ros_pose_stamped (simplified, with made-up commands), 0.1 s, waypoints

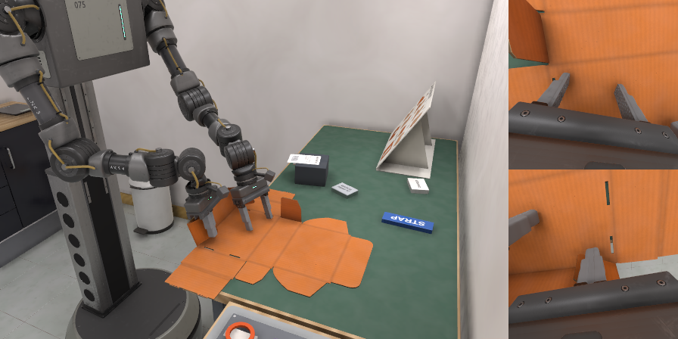R 533 -106 855, 20 3 -98, 12 -99 0, 0. L 611 27 837, 34 -10 -93, -28 -96 0, 76. Base. Camera 1074 -835 1476, -44 79 -43, 88 47 -3
right_pose: {position: {x: 0.5328, y: -0.1059, z: 0.8551}, orientation: {x: -0.993, y: -0.059, z: -0.102, w: 0.007}}
right_gripper: {position: 0.0000}
left_pose: {position: {x: 0.6113, y: 0.0269, z: 0.8373}, orientation: {x: 0.973, y: -0.140, z: 0.180, w: 0.026}}
left_gripper: {position: 0.0759}
base: {forward: 0.0000, left: 0.0000, turn_left: 0.000}

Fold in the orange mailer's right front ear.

right_pose: {position: {x: 0.5221, y: -0.0953, z: 0.8472}, orientation: {x: -0.995, y: -0.059, z: -0.080, w: 0.005}}
right_gripper: {position: 0.0001}
left_pose: {position: {x: 0.6095, y: 0.0273, z: 0.8175}, orientation: {x: 0.975, y: -0.139, z: 0.171, w: 0.025}}
